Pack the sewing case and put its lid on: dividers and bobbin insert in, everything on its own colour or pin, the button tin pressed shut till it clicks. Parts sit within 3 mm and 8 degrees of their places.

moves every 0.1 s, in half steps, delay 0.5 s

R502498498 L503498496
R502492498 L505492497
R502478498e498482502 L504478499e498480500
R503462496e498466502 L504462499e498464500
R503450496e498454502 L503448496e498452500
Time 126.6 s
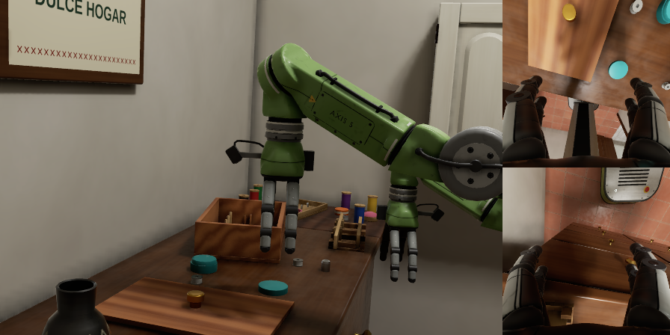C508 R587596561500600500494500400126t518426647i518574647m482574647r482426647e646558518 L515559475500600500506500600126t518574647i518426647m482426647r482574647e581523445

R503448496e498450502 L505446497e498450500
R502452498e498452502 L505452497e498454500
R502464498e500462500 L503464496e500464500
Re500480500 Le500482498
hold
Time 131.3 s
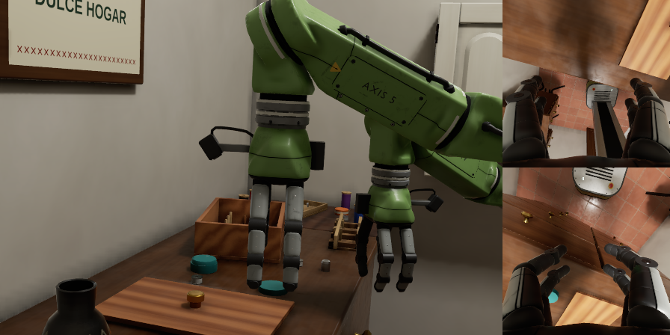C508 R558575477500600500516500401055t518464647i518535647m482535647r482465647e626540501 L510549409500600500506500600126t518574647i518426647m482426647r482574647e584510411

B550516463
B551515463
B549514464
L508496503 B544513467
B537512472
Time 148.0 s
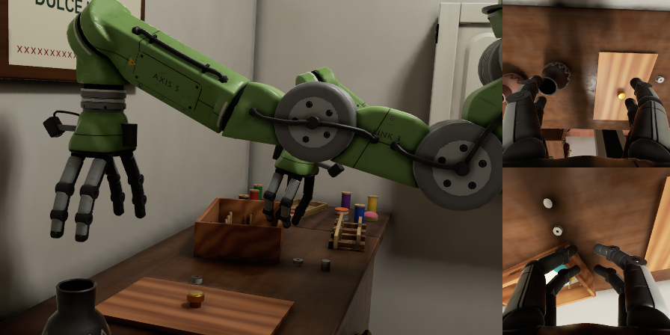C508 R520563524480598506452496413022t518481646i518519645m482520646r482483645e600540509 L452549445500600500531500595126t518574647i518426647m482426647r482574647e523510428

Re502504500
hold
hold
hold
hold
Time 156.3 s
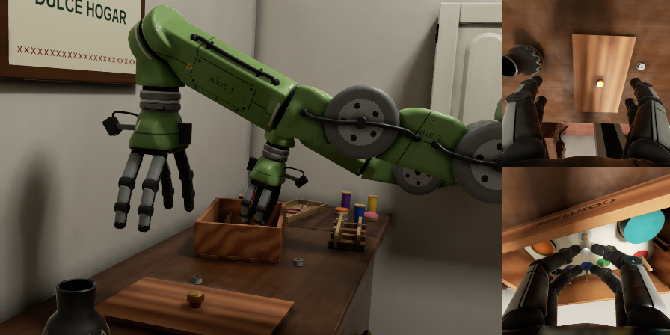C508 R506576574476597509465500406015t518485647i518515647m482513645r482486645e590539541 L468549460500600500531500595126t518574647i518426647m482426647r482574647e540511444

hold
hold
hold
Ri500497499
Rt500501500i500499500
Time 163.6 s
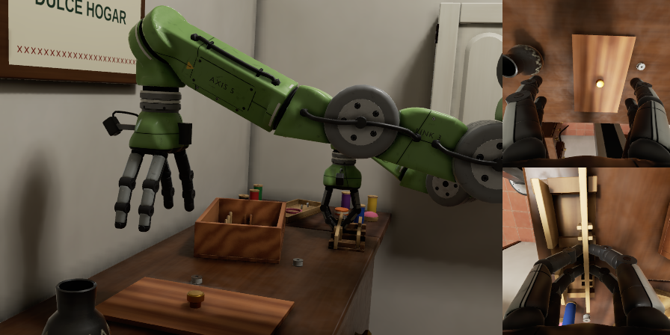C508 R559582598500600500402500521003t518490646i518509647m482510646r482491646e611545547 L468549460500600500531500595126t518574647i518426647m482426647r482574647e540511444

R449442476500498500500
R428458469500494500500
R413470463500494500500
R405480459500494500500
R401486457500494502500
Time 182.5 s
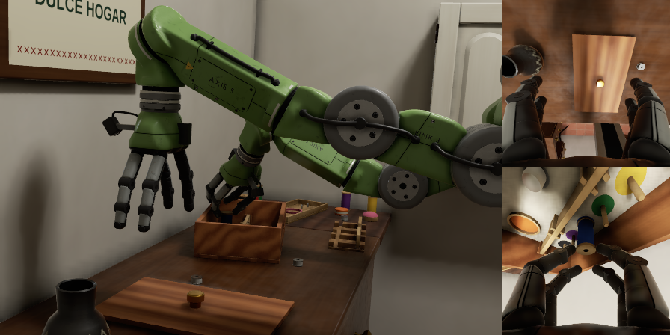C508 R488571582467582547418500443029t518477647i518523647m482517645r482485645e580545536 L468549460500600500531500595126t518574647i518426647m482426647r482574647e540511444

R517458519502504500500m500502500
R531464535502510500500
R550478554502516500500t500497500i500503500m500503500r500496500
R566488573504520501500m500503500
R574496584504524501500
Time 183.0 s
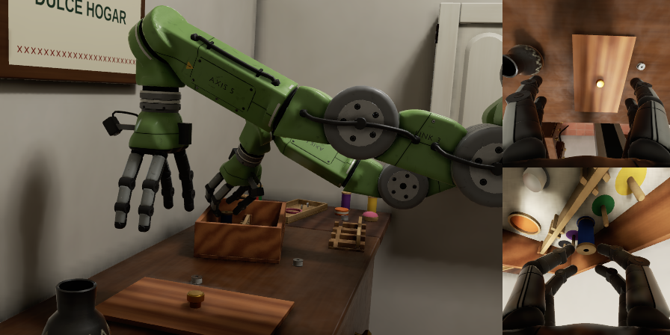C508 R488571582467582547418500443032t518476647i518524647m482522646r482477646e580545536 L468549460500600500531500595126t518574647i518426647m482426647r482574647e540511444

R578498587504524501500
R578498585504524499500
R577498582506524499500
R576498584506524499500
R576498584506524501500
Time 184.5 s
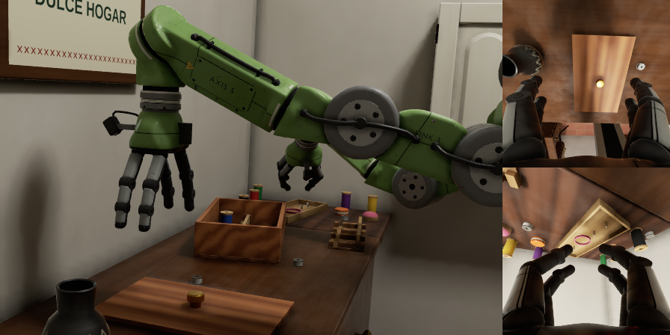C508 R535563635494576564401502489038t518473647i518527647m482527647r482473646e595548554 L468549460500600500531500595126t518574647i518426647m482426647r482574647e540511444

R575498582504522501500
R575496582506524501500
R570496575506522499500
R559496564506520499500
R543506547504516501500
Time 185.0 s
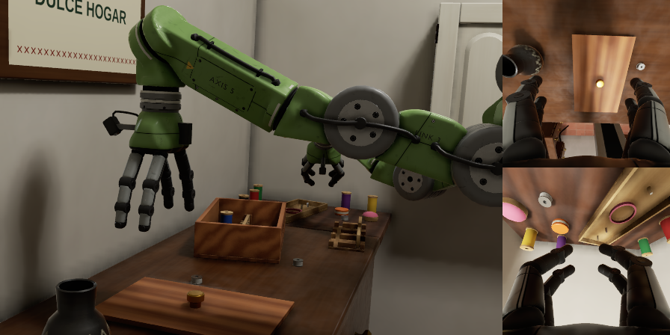C508 R556563660509574567401501512038t518473647i518527647m482527647r482473646e598545564 L468549460500600500531500595126t518574647i518426647m482426647r482574647e540511444

R528518529
R515520510
R506510501
hold
R501498496
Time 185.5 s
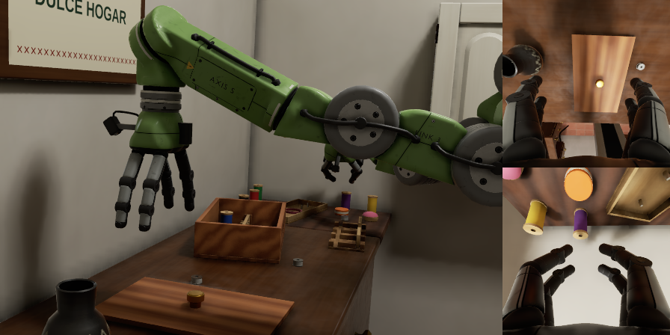C508 R574563680523571566405501531038t518473647i518527647m482527647r482473646e600539576 L469549461500600500531500595126t518574647i518426647m482426647r482574647e540511444

hold
hold
hold
R501496494
hold
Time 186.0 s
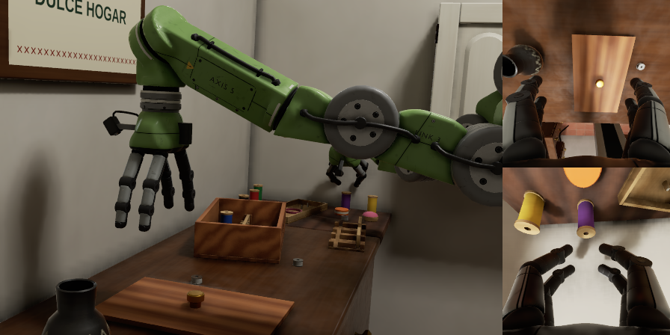C508 R578566685525571566406500535038t518473647i518527647m482527647r482473646e602538578 L468549460500600500531500595126t518574647i518426647m482426647r482574647e540511444

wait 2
R500514498
R500530498
R500536498
R502526498
R503514496
R503504494
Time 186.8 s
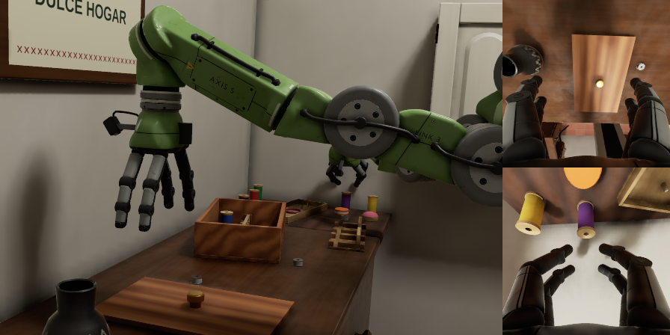C508 R577566684525571566406500535038t518473647i518527647m482527647r482473646e602538578 L468549460500600500531500595126t518574647i518426647m482426647r482574647e540511444

hold
Rt500504500i500497500m500497500r500502500
Rt500506500i500495500m500495500r500508500
Rr500510500
Rt500506500i500495500m500495500r500505500
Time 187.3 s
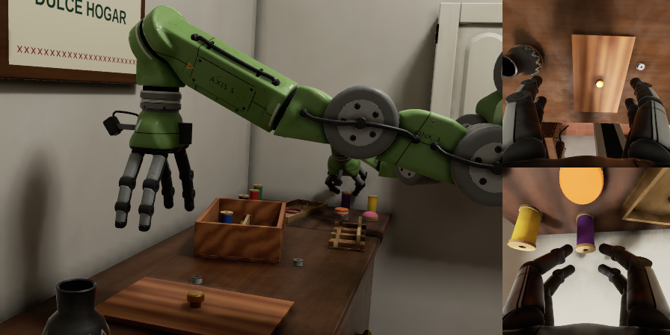C508 R577574685525571566406500535038t518473647i518527647m482527647r482473646e602540577 L468549461500600500531500595126t518574647i518426647m482426647r482574647e540511444

Rt500505500i500495500m500495500r500504500
Rt500501500i500499500m500495500
Rt500504498i500494498m500496498r500505498
hold
R500494498t500506498i500493498m500497499r500505499
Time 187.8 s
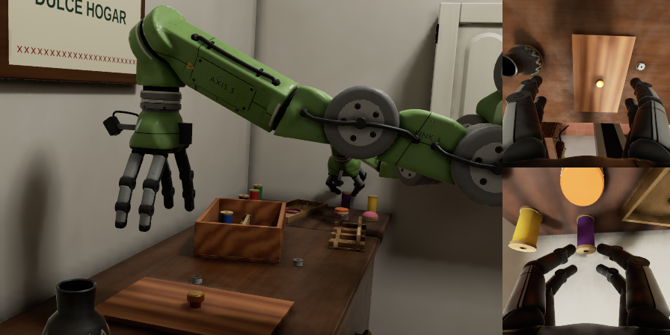C508 R577574684525571566406500535029t518478647i518523647m482523647r482479647e602540577 L469549460500600500531500595126t518574647i518426647m482426647r482574647e540511444

R499476496
R495454491
R485438478
R473436464500498500500
R461452452500488500500
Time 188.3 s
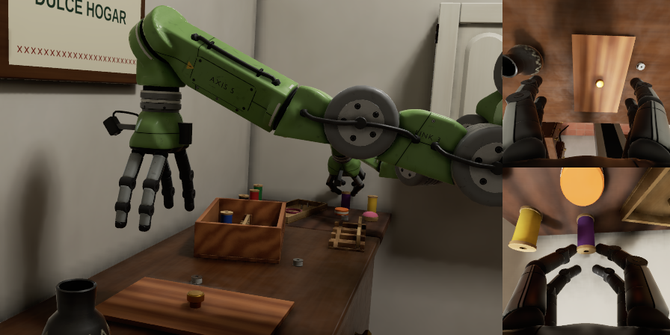C508 R577574684525571566406500535025t518480647i518521646m482517645r482485645e602540577 L468549461500600500531500595126t518574647i518426647m482426647r482574647e540511444

R452468442500478500500
R440480430500474498500
R431482421500474498500
R424484416500476500500
R422484413500476500500
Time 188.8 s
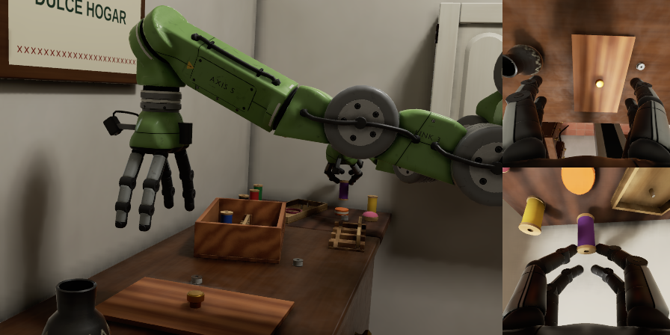C508 R574563681524571567406500534024t518481647i518521646m482515645r482488645e600539576 L469549461500600500531500595126t518574647i518426647m482426647r482574647e540511444

R422484413500476500500
R422486413500474500500
R424484416498474500500
R424484416498474500500
R424482416500476502500
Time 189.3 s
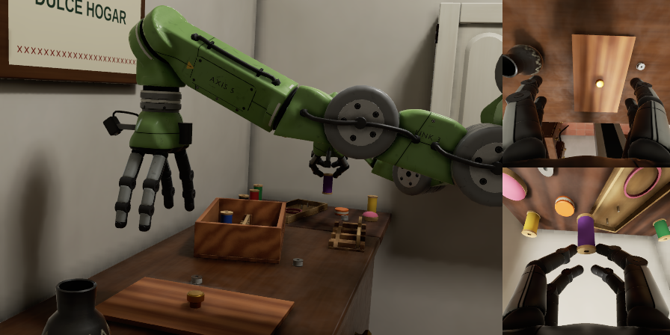C508 R560558666511570570401500516024t518481647i518521646m482515645r482488645e598544566 L469549460500600500531500595126t518574647i518426647m482426647r482574647e540511444

R424486414500476502500
R424484416500476500500
R424484416500474500500
R424484416500474500500
R424484416498474500500
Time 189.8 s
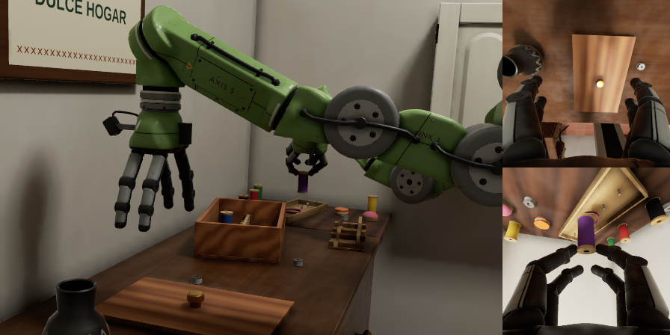C508 R537553642494570571400500491024t518481647i518521646m482515645r482488645e594546556 L468549460500600500531500595126t518574647i518426647m482426647r482574647e540511444

R425484418498474500500
R425484418500474502500
R429486420500474502500
R434488425500472502500
R450498442500478500500
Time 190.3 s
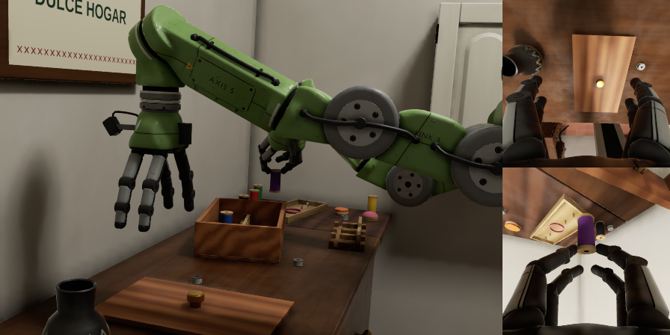C508 R517550621479570568405500470024t518481647i518521646m482515645r482488645e589546547 L468549460500600500531500595126t518574647i518426647m482426647r482574647e540511444

R464510458500484500500
R474526470
R481540477
R488546484
R495540491
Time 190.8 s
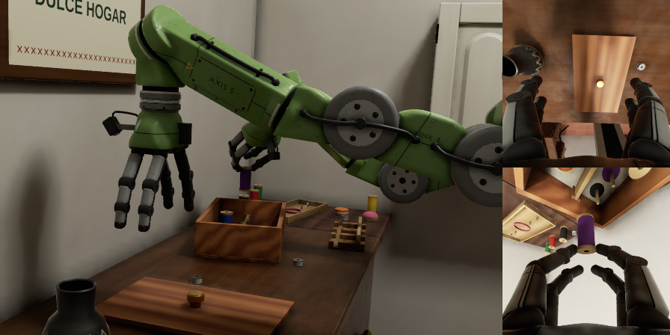C508 R497547600464570561414500449024t518481647i518521646m482515645r482488645e582543541 L468549460500600500531500595126t518574647i518426647m482426647r482574647e540511444

R501526496
hold
hold
hold
hold
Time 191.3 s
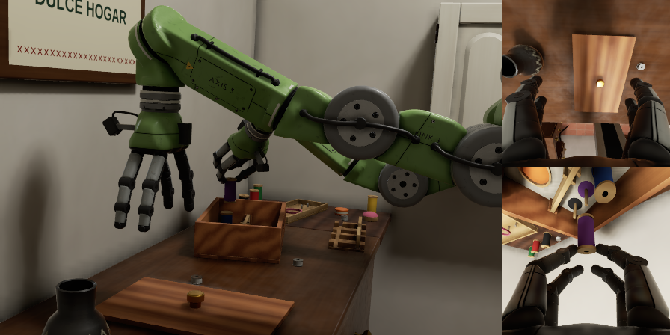C508 R489554592460571559418500443024t518481647i518521646m482515645r482488645e581545537 L468549460500600500531500595126t518574647i518426647m482426647r482574647e540511444

hold
R504498503
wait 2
R502498500
hold
R502500500
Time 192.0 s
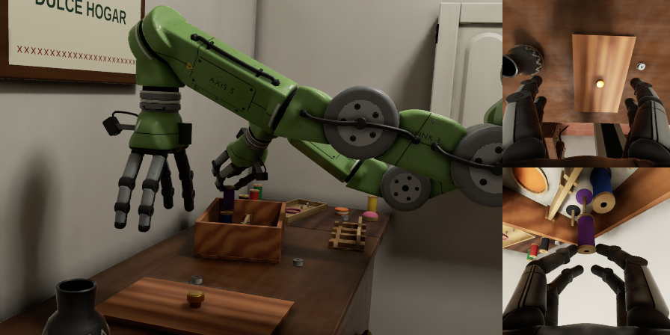C508 R489558592460571558418500443024t518481647i518521646m482515645r482488645e582546537 L468549460500600500531500595126t518574647i518426647m482426647r482574647e540511444

R504506499
R504512499
R504516499
R502516500
R502520500
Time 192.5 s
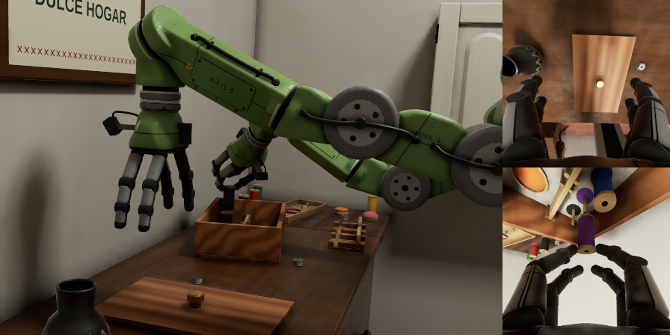C508 R489557592460571559418500443024t518481647i518521646m482515645r482488645e582546537 L468549460500600500531500595126t518574647i518426647m482426647r482574647e540511444

R502524500
R504530499
R502532498
R502532498
R502528498
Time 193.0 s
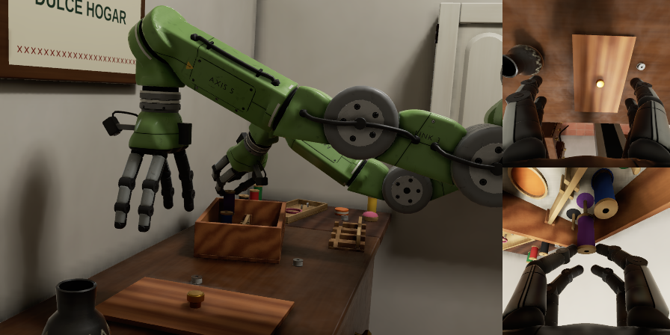C508 R489561592460571558418500443024t518481647i518521646m482515645r482488645e583547537 L468549460500600500531500595126t518574647i518426647m482426647r482574647e540511444

R504516499
hold
hold
hold
R502498500t500502500i500497499
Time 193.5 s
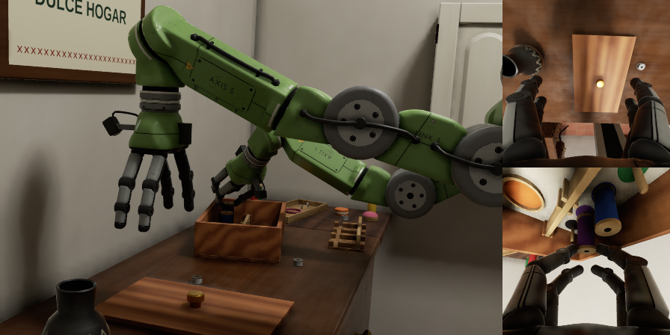C508 R489569592460571559418500443024t518481647i518521646m482515645r482488645e585550536 L468549460500600500531500595126t518574647i518426647m482426647r482574647e540511444

Rt500501500i500499500
Rt500499500i500501500m500501500r500499500
Rt500499499i500502500m500502500r500498500
Rt500498499i500503500m500503500r500497500
Rt500497500i500503500m500504500r500496500
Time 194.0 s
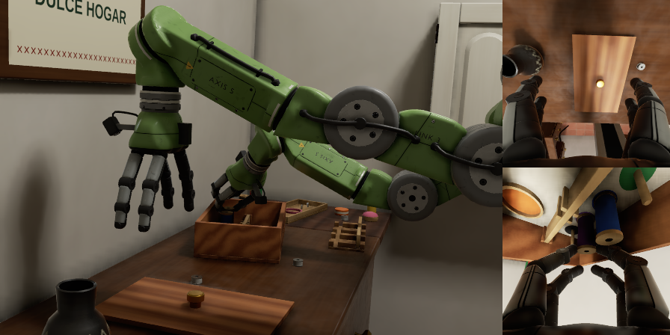C508 R489571592460571558418500443024t518481647i518521646m482515645r482488645e586551536 L468549460500600500531500595126t518574647i518426647m482426647r482574647e540511444

Rm500505500r500493500
Ri500500499m500505501r500492501
R504486501i500499500m500504501
R508466501m500503501r500496501
R522450503
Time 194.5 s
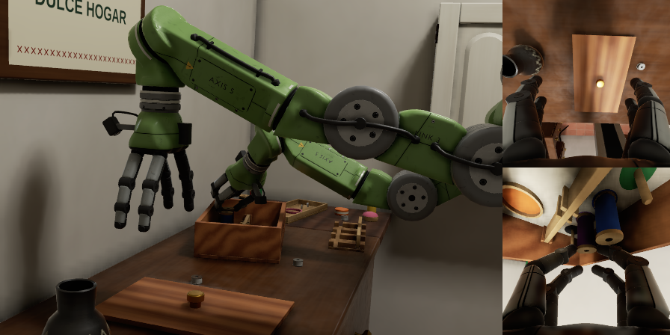C508 R489571592460571558418500443028t518479646i518523647m482516645r482486645e586551536 L468549460500600500531500595126t518574647i518426647m482426647r482574647e540511444

R541446508498502500500i500499500
R553458512490508499500t500506500i500495500m500496500r500504500
R553476512482518497500i500495500
R562494516475524494500i500495500m500496500r500504500
R582508520471528494500t500503499i500497499m500497499r500503499
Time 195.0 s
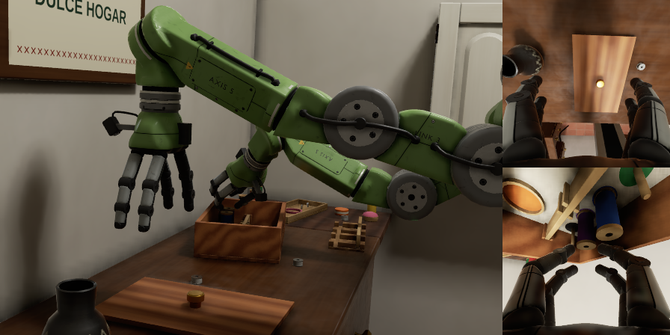C508 R489569592460571558418500443032t518476647i518525646m482522646r482478646e585550536 L468549460500600500531500595126t518574647i518426647m482426647r482574647e540511444

R600512523471528494500t500504499i500494499m500495499r500505499
R608514524471528494500t500501500i500499500m500499500r500501500
R610512525471528494500t500503499i500496499m500497499r500503499
R610514525471530492500t500498501i500501501m500501501r500499501
R608514524471530492500
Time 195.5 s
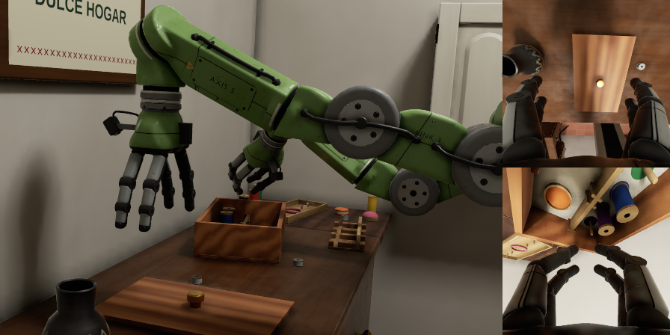C508 R502560595467577554412496452022t518482647i518520647m482519646r482481646e587548539 L469549460500600500531500595126t518574647i518426647m482426647r482574647e540511444

R605516526469530491500
R607516526469530493500t500499500i500501500
R607516526471528494500
R610516525471528492500
R610516525471528492500
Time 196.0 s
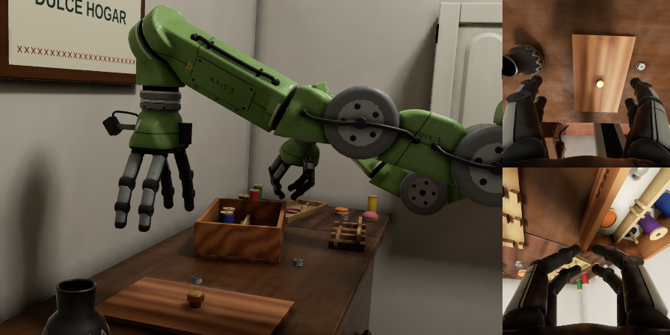C508 R528564601482590539403491476015t518485646i518516646m482516645r482484645e597549544 L469549460500600500531500595126t518574647i518426647m482426647r482574647e540511444

R600514523471528494500
R580512518475524494500
R557516513483518495500
R538526506
R520526501
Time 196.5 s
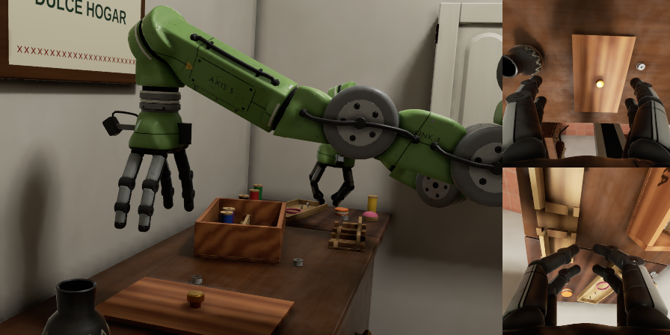C508 R555568607494598518400493502019t518483647i518517647m482517647r482483646e607545549 L468549460500600500531500595126t518574647i518426647m482426647r482574647e540511444

R510514500500500498500
Re503464494
hold
hold
hold
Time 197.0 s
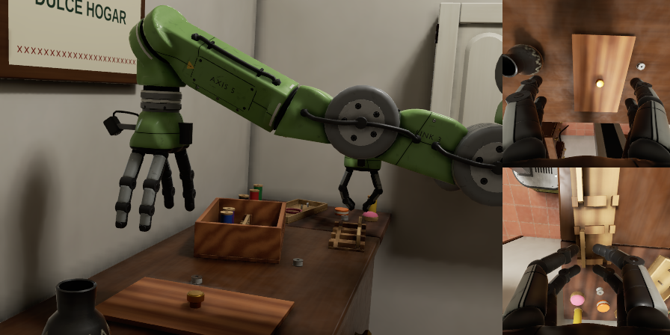C508 R573573611499600500402499521019t518483647i518518647m482517647r482483646e615539552 L469549460500600500531500595126t518574647i518426647m482426647r482574647e540511444

hold
R501500496
Re503464492
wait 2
R502512498
R502528498e500514500
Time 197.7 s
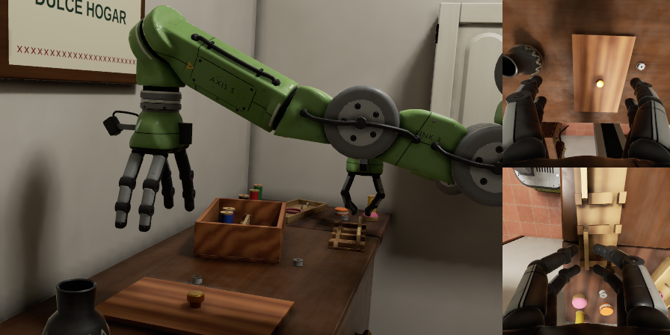C508 R574575611500600500402500521019t518483647i518518647m482517647r482483646e615540551 L469549460500600500531500595126t518574647i518426647m482426647r482574647e540511444

R502534498e502514498
R502528498e502510498
R502518498500500502500e500506500
Re500502502
hold
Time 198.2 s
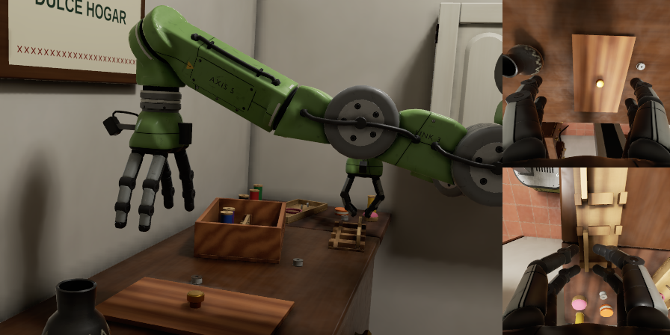C508 R574577611500600500402500521019t518483647i518518647m482517647r482483646e615541551 L469549460500600500531500595126t518574647i518426647m482426647r482574647e540511444

Rt500503500i500497500m500497500r500503500
Rt500505500i500495500m500495500r500505500
Rt500505500
Rt500505500i500495500m500495500r500505500
Rt500505500i500495500m500495500r500505500
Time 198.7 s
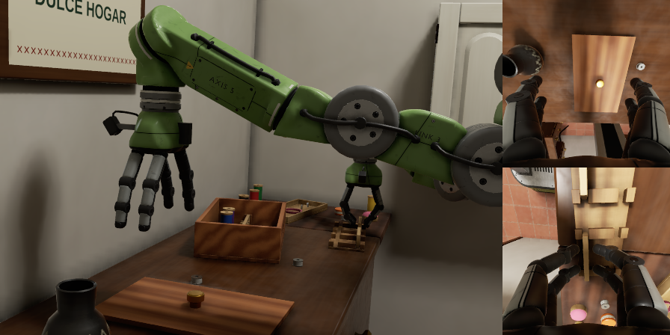C508 R574582611500600500402500521019t518483647i518518647m482517647r482483646e616543550 L468549460500600500531500595126t518574647i518426647m482426647r482574647e540511444

Rt500505500i500495500m500495500r500505500
Rt500501500i500499500m500498500r500505500
Rt500504498i500494497m500494497r500506497
Rt500508496i500487494m500488494r500511494
Rt500512494i500482491m500482491r500516491
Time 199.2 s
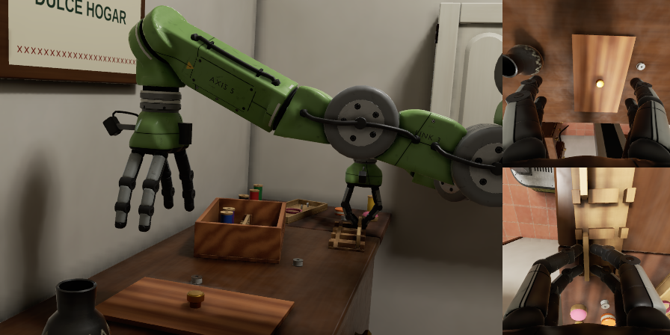C508 R574582611500600500402500521007t518489647i518512647m482512647r482488647e616543550 L468549460500600500531500595126t518574647i518426647m482426647r482574647e540511444

R500494498i500483492m500483492
R500476498m500484493r500515493
R497458495500498500500
R488456488500490500500
R479464479500482500500
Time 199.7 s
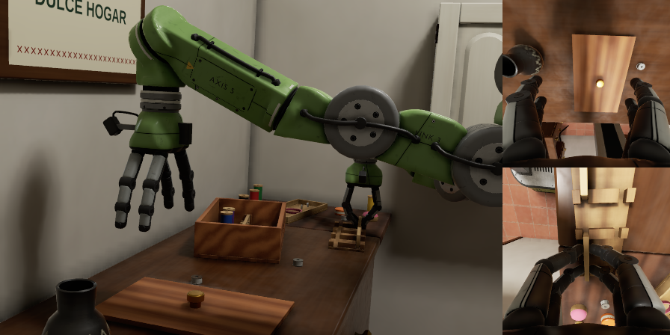C508 R574582611500600500402500521003t518491647i518510646m482510646r482491646e616543550 L468549460500600500531500595126t518574647i518426647m482426647r482574647e540511444

R466472471500472500500
R455478463500466500500
R449480460500462500500
R448482458500460500500
R447478460500460500500
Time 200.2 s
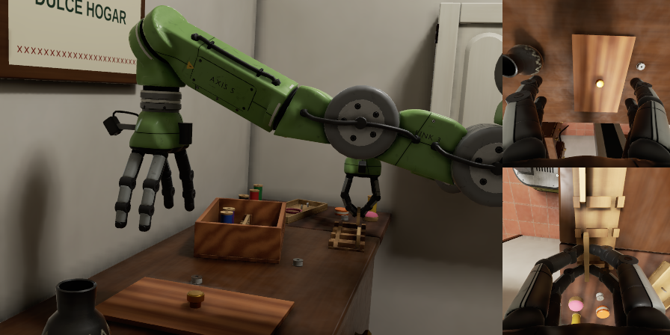C508 R573576610499600500402499518003t518491646i518510646m482510646r482491646e615539550 L469549460500600500531500595126t518574647i518426647m482426647r482574647e540511444

R447480460500462500500
R449480460500462500500
R450480458500460502500
R450480458498460502500
R448480458498462500500
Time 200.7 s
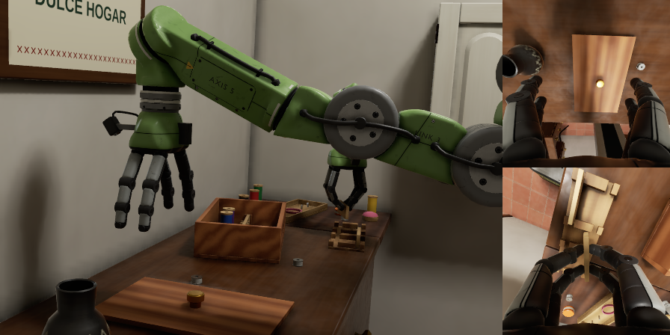C508 R560570600500600500401500485003t518491646i518510646m482510646r482491646e611534548 L468549460500600500531500595126t518574647i518426647m482426647r482574647e540511444

R447480460500462500500
R447480460500460502500
R449480460500460502500
R450480458500462502500
R450480458500462502500
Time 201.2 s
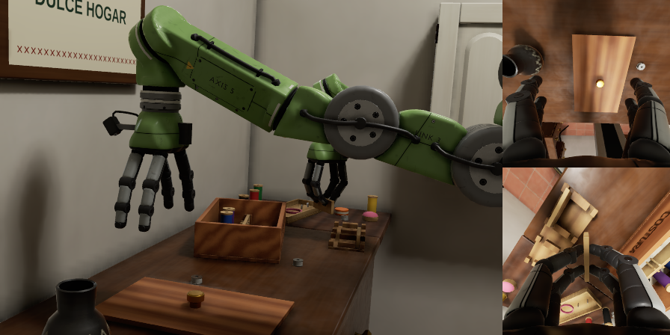C508 R546565590500600500412500452003t518491646i518510646m482510646r482491646e605529546 L468549460500600500531500595126t518574647i518426647m482426647r482574647e540511444

R449480460500462502500
R449480460500462502500
R451482460500460500500
R457484465500460500500
R464488470500460502500
